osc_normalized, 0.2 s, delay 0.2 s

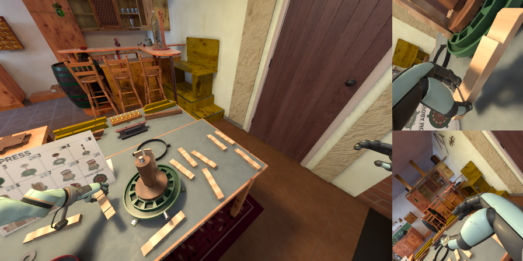R 338 -422 390, 21 98 3, 98 -21 -1, 42, tips 13 12 105, 20 67 105, 6 67 105. L 400 404 62, 18 12 -98, -79 61 -7, 25, tips 13 -19 104, 20 -56 106, 5 -57 105. Base. Head 0 32. Camera 132 -11 629, 78 0 -62, 0 -100 -1

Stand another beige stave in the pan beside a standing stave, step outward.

[0.000, 0.000, 0.000, 0.000, 0.000, 0.000, -0.05, 0.000, 0.000, 0.000, 0.000, 0.000, 0.000, 0.000, 0.000, 0.000, 0.054, -0.065, 0.071, -0.198, 0.101, 0.027, 0.75, 0.000, 0.000, 0.000, 0.000, 0.000, 0.000, 0.000, 0.000, 0.000, 0.000, 0.000, 0.000, 0.000, 0.000]
